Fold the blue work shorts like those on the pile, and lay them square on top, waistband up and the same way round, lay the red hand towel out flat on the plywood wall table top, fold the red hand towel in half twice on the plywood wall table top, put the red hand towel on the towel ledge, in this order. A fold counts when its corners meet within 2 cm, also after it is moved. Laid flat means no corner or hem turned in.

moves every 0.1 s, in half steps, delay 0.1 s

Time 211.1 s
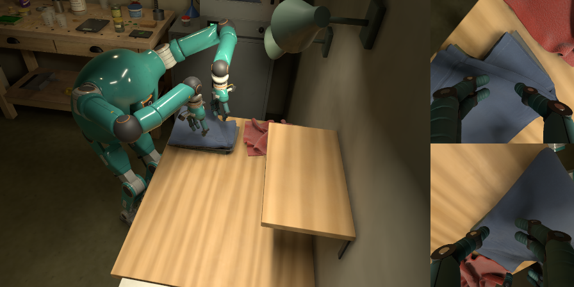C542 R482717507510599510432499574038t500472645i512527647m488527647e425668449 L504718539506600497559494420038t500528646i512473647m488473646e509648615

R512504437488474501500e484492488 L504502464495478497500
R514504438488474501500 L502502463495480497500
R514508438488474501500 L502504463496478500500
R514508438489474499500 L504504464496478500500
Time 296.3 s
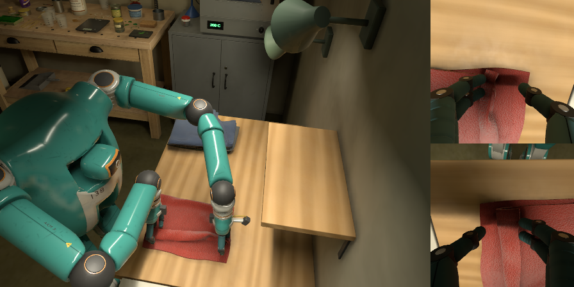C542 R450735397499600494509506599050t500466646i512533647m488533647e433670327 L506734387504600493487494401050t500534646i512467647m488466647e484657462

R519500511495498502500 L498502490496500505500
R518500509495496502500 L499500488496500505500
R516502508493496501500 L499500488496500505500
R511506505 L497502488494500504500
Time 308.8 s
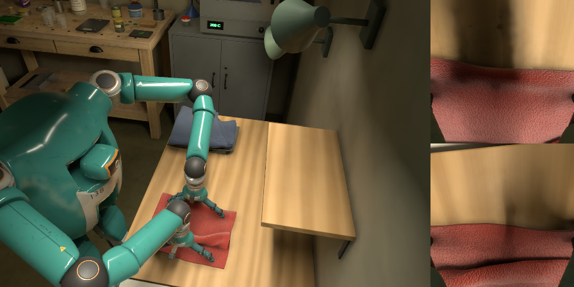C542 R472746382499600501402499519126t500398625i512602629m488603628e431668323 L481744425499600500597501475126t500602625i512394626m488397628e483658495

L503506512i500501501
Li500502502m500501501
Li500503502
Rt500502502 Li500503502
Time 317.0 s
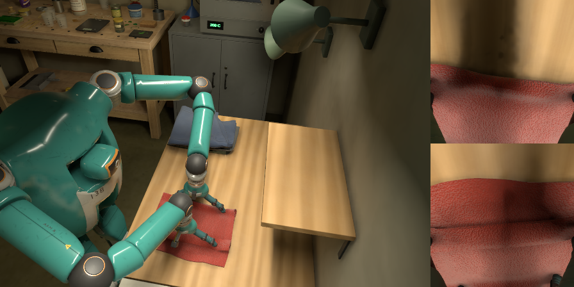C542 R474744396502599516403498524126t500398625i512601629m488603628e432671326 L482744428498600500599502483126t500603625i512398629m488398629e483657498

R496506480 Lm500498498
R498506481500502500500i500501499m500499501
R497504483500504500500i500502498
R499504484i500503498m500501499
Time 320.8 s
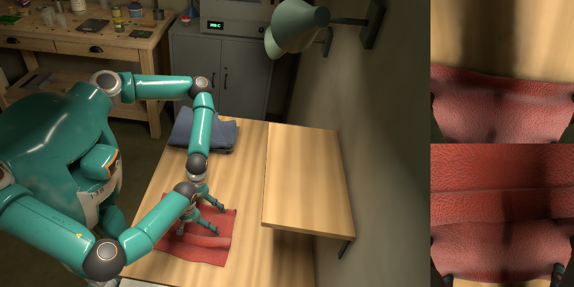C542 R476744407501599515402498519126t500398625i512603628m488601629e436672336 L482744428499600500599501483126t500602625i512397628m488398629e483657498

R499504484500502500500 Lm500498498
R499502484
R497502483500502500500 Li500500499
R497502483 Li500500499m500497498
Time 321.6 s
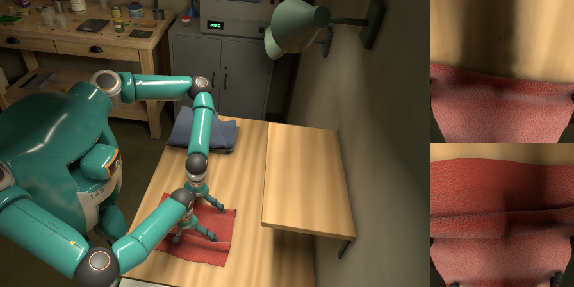C542 R475744400501599515402498522126t500398625i512603628m488601629e433672331 L482744428499600500599501483126t500602626i512399629m488395627e483657498

R498502481500502500500 Lm500502501
R498502481500502500500e493492486 Li500498498
R499502484500502500500i500501499 Li500498498
R498502486500502500500
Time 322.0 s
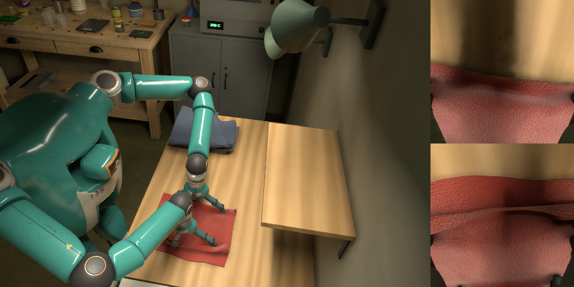C542 R474744397501599515403498524126t500398625i512601630m488601629e432671328 L482744428499600500599501483126t500602626i512398629m488397628e483657498

R497504488i500502498 Li500497498
R500502491
R501502494i500503498 Lt500497503
hold
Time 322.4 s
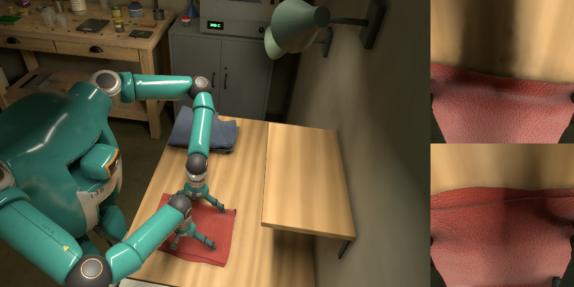C542 R474744394501599515403497525126t500398625i512601630m488601629e431671326 L482744428499600500599501483126t500601626i512396627m488397628e483657498

Ri500503498 Li500501501
hold
R500500500 L501506503i500502501
R500492500i500499500 L501498503i500502501
R502480501 L499488502i500502501
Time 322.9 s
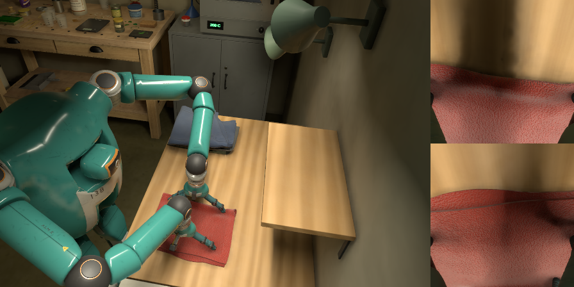C542 R474744394502599515403498525126t500398625i512604627m488601629e431671325 L482744428499600500599501483126t500602626i512396628m488398629e483656498

R502468501i500499501 L499474502i500501500
R500460500498500499500 L500462500m500499499
R498458499495500502500 L500456500500502500500t500501499
R497460496490500502500i500499500 L500458500500504500500t500503497i500497498
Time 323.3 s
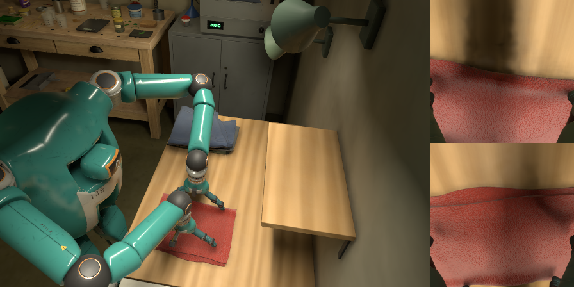C542 R474736394502599514403498525126t500398625i512603628m488601629e432666324 L482737428498600500599502483126t500599628i512401631m488399629e483652500

R499462493488500501500 L500460500500506500500
R497462488490500502500 L500460500501506498500
R494462484490500502500 L497458501499506497500
R495464482488500501500 L497460501498506499500
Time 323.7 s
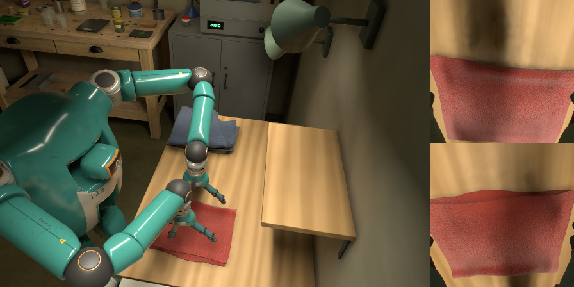C542 R474729392501600507403499525126t500398625i512600630m488601629e433661325 L482729428499600500598501479126t500601626i512398629m488399629e482648500

R494470484490500502500 L498468499500506500500
R495478487493500501500 L500476500
R498490490 L498488499500502500500
L500496500
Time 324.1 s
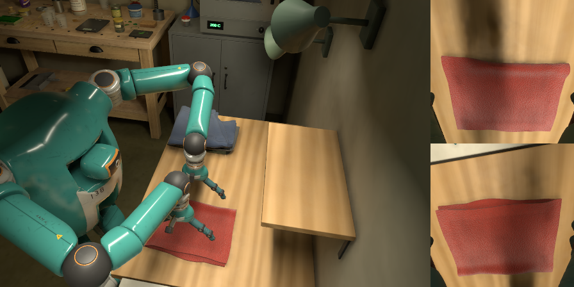C542 R472722388500600500403500525126t500398625i512600630m488601629e434656324 L482721429500600500597500476126t500601626i512398628m488399629e482644502

L500500500
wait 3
Lt500499501i500502501m500500501
Lt500493507i500508507m500507506
Lt500484514i500518513m500518513
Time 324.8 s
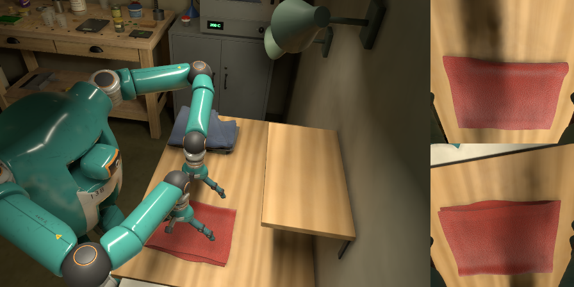C542 R473722388500600500403500525126t500398625i512600630m488601629e434655324 L482721429500600500597500475126t500601626i512399629m488398629e482644502

Lt500477517i500524515m500525515
Lt500480513i500521512m500521512
Li500513507m500513507
Lt500494503
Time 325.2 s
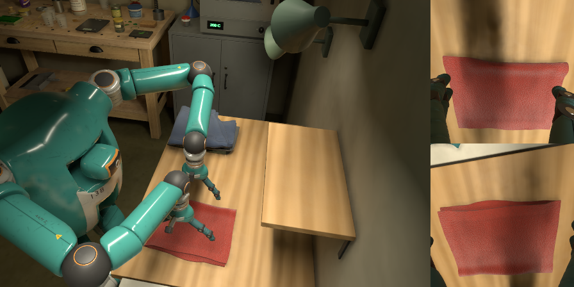C542 R473722388500600500403500525126t500398625i512600630m488601629e434655324 L482721429500600500597500475126t500581642i512420644m488420644e482644502

hold
hold
Rt500501501i500501499m500500501
Rt500507507i500495505m500493506
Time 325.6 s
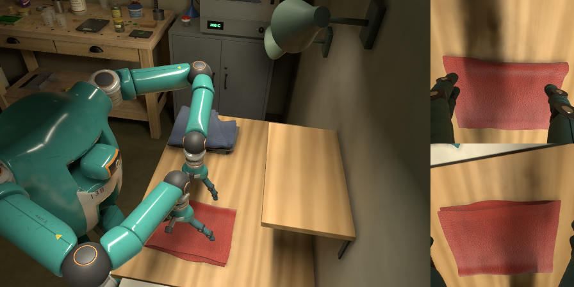C542 R473722388500600500403500525126t500398625i512600630m488601629e434656324 L482721429500600500597500475126t500575645i512426647m488426647e482644502

Rt500517514i500485511m500483512
Rt500523517i500477515m500476515
Rt500520514i500479512m500479512
Rt500513508i500486507
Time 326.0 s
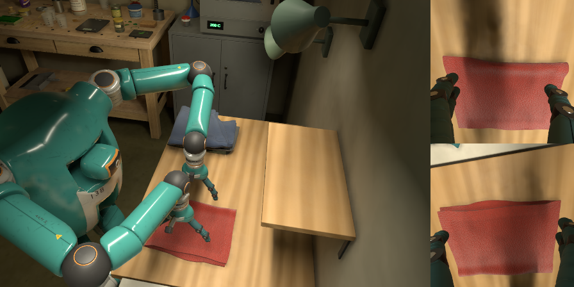C542 R473722388500600500403500525126t500416640i512584642m488584642e434656324 L482721429500600500597500475126t500575645i512426647m488426647e482644502

hold
hold
hold
Rt500502501i500497501m500497501 L500502500t500497501i500502501m500502501
R503504499t500509503i500492503m500492503 L503504499t500491503i500507502m500507502
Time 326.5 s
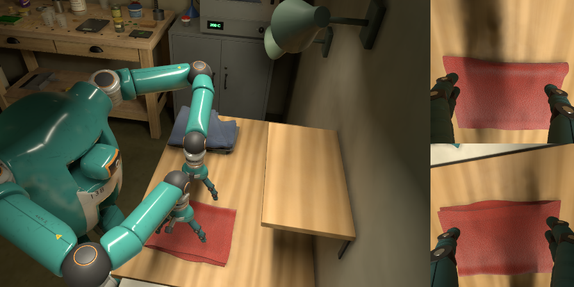C542 R473722388500600500403500525126t500425646i512574646m488575646e434656324 L482721429500600500597500475126t500575645i512426647m488426647e482644502

R504506500t500504500i500495500m500495500 L504506497t500495500i500505500m500505500
R504508500t500506498 L504506497500498500500t500497499i500507499m500507499
R505508498501500503500t500500498i500499499m500499499 L505508498t500500498i500501498m500501498
R505510498501498503500t500504499i500497499m500497499 L505510498t500498499i500502499m500502499
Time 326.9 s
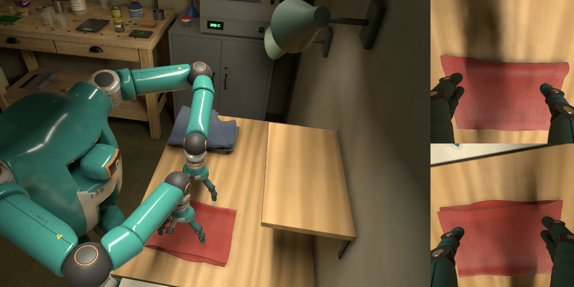C542 R473723387500600500403500525118t500432646i512568647m488568647e434656325 L482722428500600500597500476118t500568646i512434647m488434647e482645501

R505510498t500502500i500496500m500496500 L504510497502498501500t500497500i500504500m500504500
R505510498t500507500i500493500m500493500 L504510497t500493500i500505500m500505500
R505512498500498500500t500502500i500496500m500496500 L505512498t500496500i500505500m500505500e503500495
R505512498t500506500i500493500m500493500 L505512498500498500500t500493500i500505500m500504500
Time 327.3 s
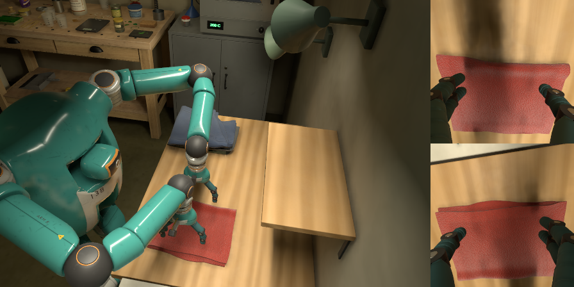C542 R475725387499600500403499524108t500437646i512562647m488563647e434658325 L483724427500600501597501477109t500563646i512438647m488438647e483646500

R504512500t500507500i500496500m500496500 L504510497t500493500i500505500m500504500
R504510500t500509500i500493500m500493500 L504510497t500492500i500505500m500508500
R503512499499498502500t500507500i500496500m500496500 L503512499499498502500t500493500i500505500m500505500
R501512498t500506500i500493500m500493500 L503510499t500493500i500508500m500508500
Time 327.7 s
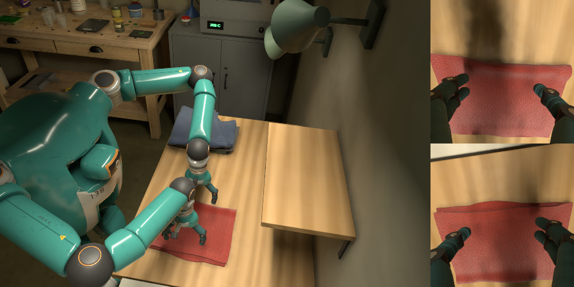C542 R476728387499600500403499523094t500445646i512556647m488556647e435659326 L484727427499600501597501478095t500555646i512443647m488444647e483647499

R500512500t500506500i500496500m500496500 L501510498t500494500i500505500m500505500
R500510500t500506500i500492500m500493500 L500510500t500494500i500508500m500508500
R500510500502500501500t500506500i500496500m500496500 L500512500t500495500i500505500m500505500
R501512498t500506500i500493500m500492500 L500512500t500494500i500505500m500505500
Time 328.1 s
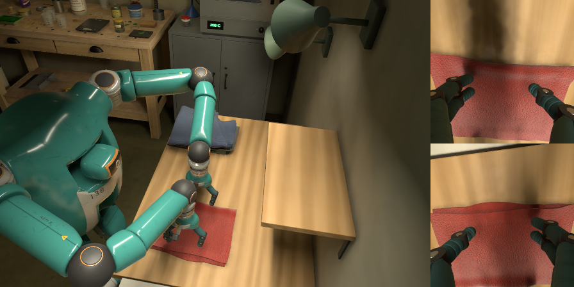C542 R476730387498600500402498522083t500451646i512551647m488551647e435660326 L484729427499600500598501479082t500549646i512450647m488450647e483648499

R500512500t500505500m500496500 L499512502t500495500i500505500m500505500
R500512500t500506500i500492500m500492500 L499510502t500494500i500505500m500505500
R500512500t500506500i500495500m500496500 L500512500t500494500i500505500m500505500
R500512500t500503500i500495500m500492500 L500512500t500496500i500508500m500505500
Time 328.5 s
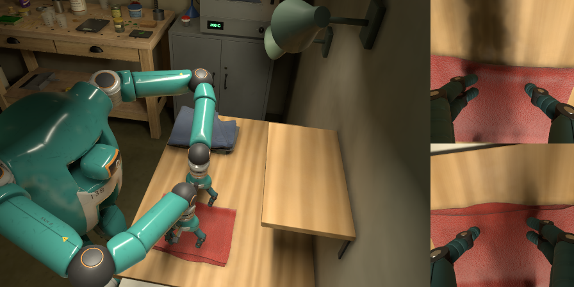C542 R476733387498600501403498522067t500458646i512542647m488543647e434662326 L484731427499600500598501479068t500542646i512457647m488457647e483650499

R500512500t500504500i500495500m500495500 L500512500t500496500i500505500m500505500
R500512500t500504500i500495500m500495500 L500510500t500496500i500505500m500505500
R500512500i500495500m500495500 L500510500i500505500m500505500
R500512500t500506498i500495499m500495499 L500510500t500497500i500503500m500502500
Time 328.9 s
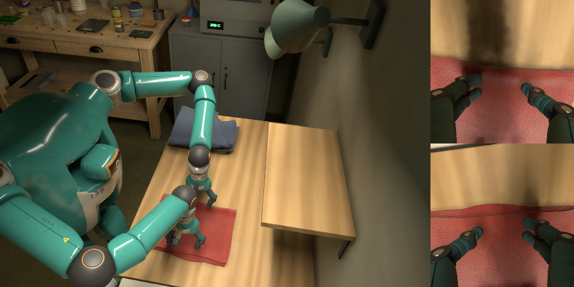C542 R476736387498600501403498522057t500463646i512537647m488537647e434664327 L484734427499600500598501478057t500537646i512463647m488462647e483651498

R500510500t500501500i500498500m500497500 L500510500t500491498i500507499m500507499
R500508500i500499500m500499500 L500508500t500497500i500502500m500502500
R500506500 L500506500t500502500i500500501
R500506500 L500506500i500498500
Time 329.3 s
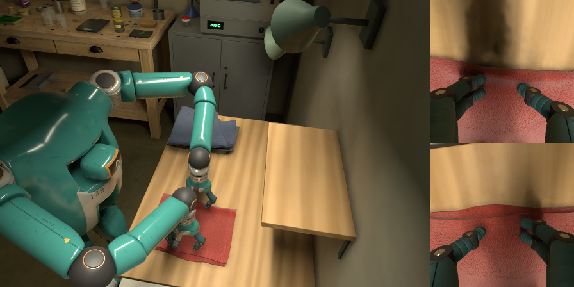C542 R476738387498600501402498522052t500465646i512534647m488534647e434665327 L484736427499600500598501479047t500531645i512468646m488467646e483653498

Li500499500
hold
hold
R500504500 L500506500
R500508500 L500512500
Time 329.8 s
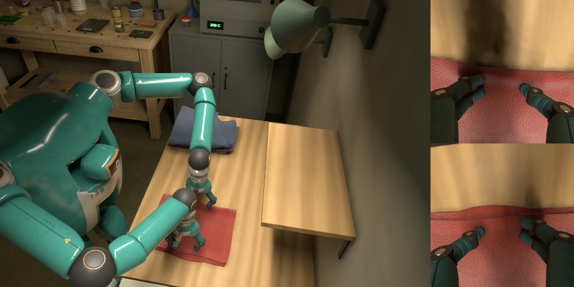C542 R476738387498600501402498522052t500465646i512534647m488534647e434665327 L484737427499600500598501479052t500535645i512466647m488466647e483653498

R500512500 L500514500
R500510500 L502512501
R500508500t500500499 L501510503
hold
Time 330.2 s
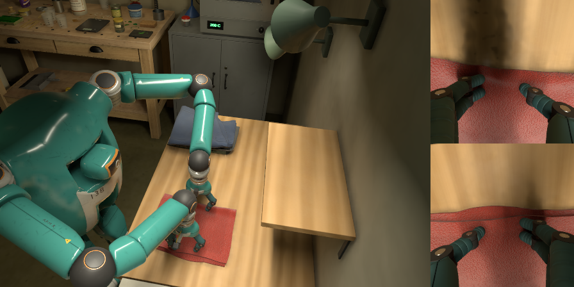C542 R476740387498600501403498522052t500465646i512534647m488534647e434666327 L484739427499600500598501479052t500535645i512466646m488466647e483654498

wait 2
R500506500 L502508501
R500508500 L502510501
Rt500500501 Lt500501501
hold
Lt500502501
Li500500501
hold
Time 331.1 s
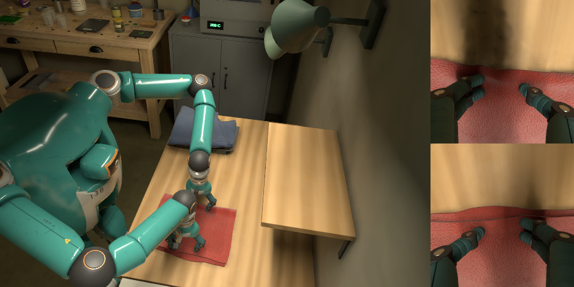C542 R476740387498600501403498522052t500465645i512534647m488534646e434666328 L484739427499600500598501479052t500534646i512466647m488466647e483654498

R500510500m500501500
R500512500
Rt500501501
Lt500503500
Ri500499500
hold
Rt500501500 Lt500501500
Rt500506499i500496500m500497500 Lt500495500i500504500m500504500
R500514500t500511498i500492499m500493499 L501512503t500489499i500509499m500508499
Rt500519495i500486497m500486497 Lt500481496i500515497m500515497
R498514499t500525491i500480495m500480495 L499512502t500474491i500522494m500521494
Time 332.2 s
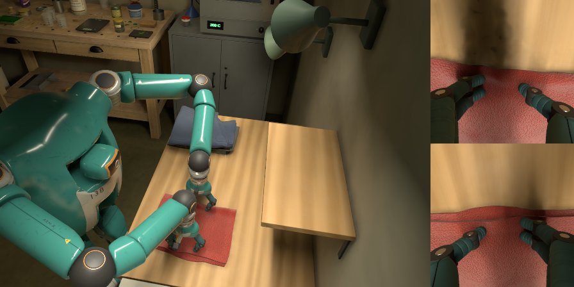C542 R476740387499600501402499522048t500468645i512533646m488533646e434666328 L484739427499600500598501479047t500532645i512467646m488468646e483654498

Rt500521493i500482496m500482496 Lt500479493i500519496m500518496
Rt500510498i500488499m500488499 L502510501t500491498i500511499m500510499
Rt500501502i500495501m500495501 Lt500500502i500505501m500503501
Rt500499502i500498501m500497501 Lt500501503i500503501m500501502
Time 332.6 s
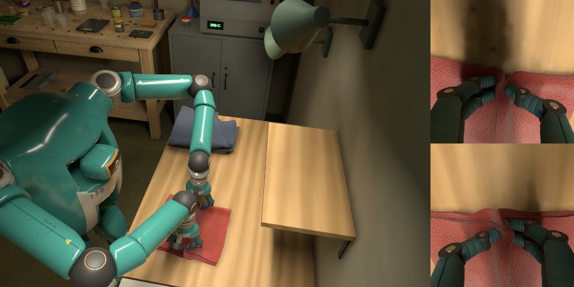C542 R476741387498600501402498522011t500489639i512517643m488518643e434667328 L484740427499600500598501479011t500512640i512482643m488485643e483655497

Rt500496503i500500501m500500501 Lt500504503i500501501m500498502
Rt500491504i500504502m500504502 Lt500509503i500496501m500494502
Rt500487504i500507502m500507502 Lt500513504i500493502m500491502
Rt500487504i500507503m500507503 Lt500513504i500493502m500491502
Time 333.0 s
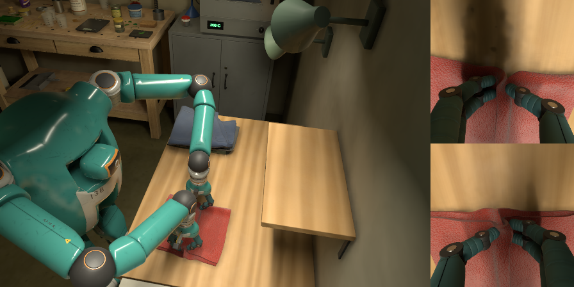C542 R476741387498600501402498522015t500486642i512518644m488518644e434666328 L484739427499600500598501479016t500515642i512481645m488483645e483655497

Rt500487504i500508503m500508503 L499510502502500501500t500512503i500493502m500491502
Ri500506503m500505503 Lt500508503i500495503
Rt500490503i500506502m500505502 Lt500507503m500494503
Rt500491503m500505502 Lt500501501i500499501m500498501
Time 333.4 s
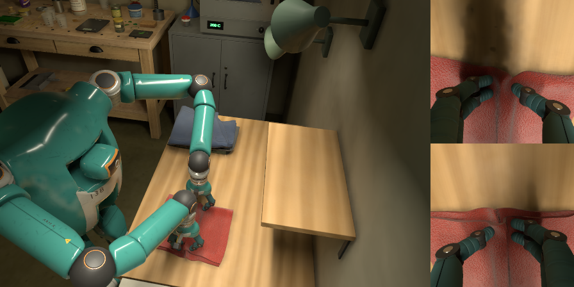C542 R476740387498600501402498522025t500479644i512521646m488521646e434666328 L484739426499600500598501479028t500523644i512478646m488479645e483655497

Rt500491503i500506502 Lt500496499i500503499m500503500
Rt500494502i500503501m500503501 Lt500491497i500506498m500507498
Rt500503500i500497500m500497500 Lt500487496i500509498m500510498
Rt500509497i500492498m500493498 Lt500488496i500510498m500509498
Rt500512496i500490497m500490497 Lt500492498
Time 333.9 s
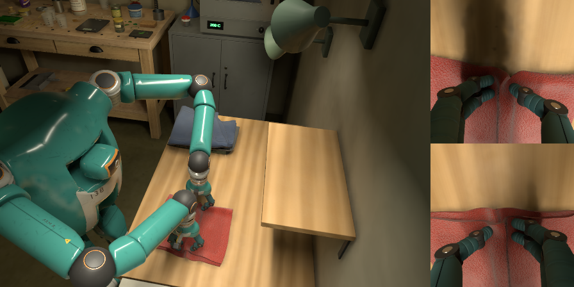C542 R476740387499600501402498522025t500478645i512521646m488521646e434666328 L484739426499600501598501479015t500515642i512482645m488484644e483655497

Rt500512496i500489497m500489497
R501512498t500510497i500491498m500490498 Lt500497500i500505500m500503500
Rt500511496i500490497m500490497 Lt500496499i500506499m500504499
Rt500512496i500490497m500490497 Lt500493498i500509498m500506499
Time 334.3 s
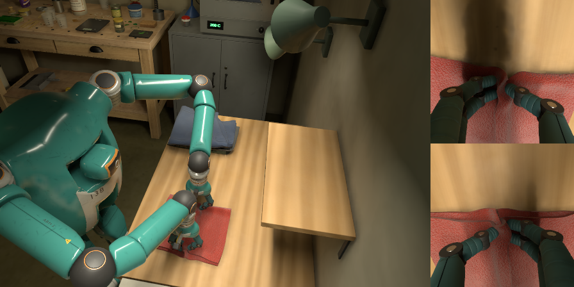C542 R476741387498600501402498522010t500487642i512514644m488514644e434666328 L484739426499600501598501479011t500512642i512483645m488486644e483655497

Rt500514494i500488496m500488496 Lt500490497i500511497m500508498
Rt500515494m500488496 Lt500486494i500514495m500511496
Li500513496
Rt500513495 Lt500489495i500510497m500509497
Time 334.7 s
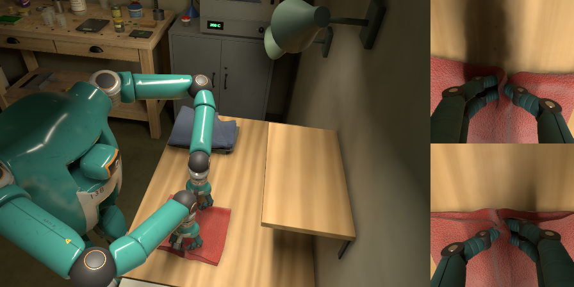C542 R476741387498600501402498522006t500488643i512512644m488512644e434666328 L484739426499600501598501479005t500510642i512487644m488489644e483655497

Rt500512495i500490497m500490497 Lt500492497i500508498m500507498
Rt500511495i500491497m500491497 Lt500493498i500507499m500505499
Rt500510496i500492498m500492498 Lt500494498i500506499
Rt500512495i500490497m500490497 Lt500492497i500508498m500506498
Rt500521489i500483493m500483493 Lt500483492i500515494m500514495
Rt500523488i500482492m500482492 Lt500478488i500519492m500518492
Ri500482492m500482492 Lt500478487i500520491m500518492
Ri500482492m500482492 Lt500478487
Lt500478487m500518491
Rt500523487
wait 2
R499504497 L503504504
R501494498498500499500e503488499 L503494504500500500500
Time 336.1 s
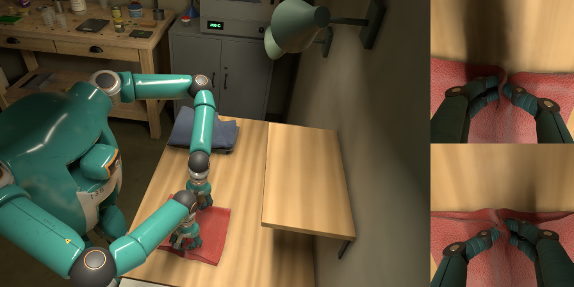C542 R476740387498600501402498522004t500489643i512510644m488510644e434666328 L484739426499600501598501479003t500509642i512489645m488490644e483655497

R503484499m500482492 L503482504
R503472499i500482492 L505472503m500518492
R504466497 L507466499
R508462497499500497500 L507462499499500497500t500478487
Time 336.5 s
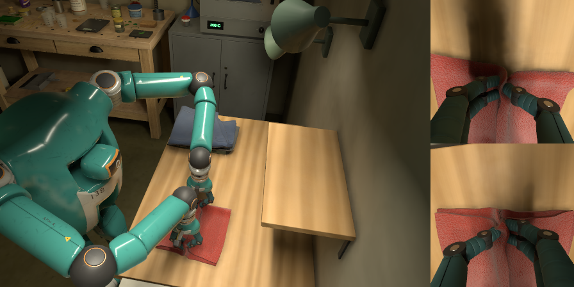C542 R477736387499600500402499522003t500490643i512510644m488509644e435663327 L485734427499600500598501478002t500509642i512490644m488490644e483652498

R510462498 L510462498
R510464498499500497500 L512464499499498497500e500472500
R514464498 L514466498499498497500
R517464497499500497500 L517464497500500496500i500518492
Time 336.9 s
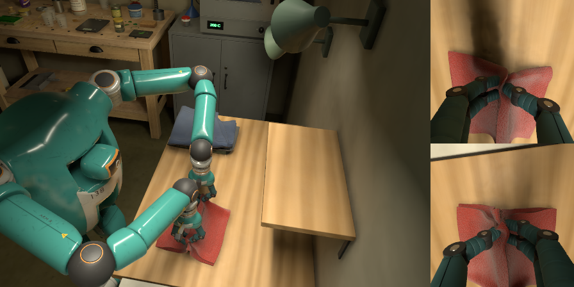C542 R480726386501600499402502521003t500490643i512510644m488509644e435657327 L488724426502600499598498479002t500509642i512490644m488490644e483645499

R518466495500500496500 L520464496
R520466496500500496500 L520466496499500497500
R521466497500500496500 L521468497500500496500
R521466497 L521466497500500496500
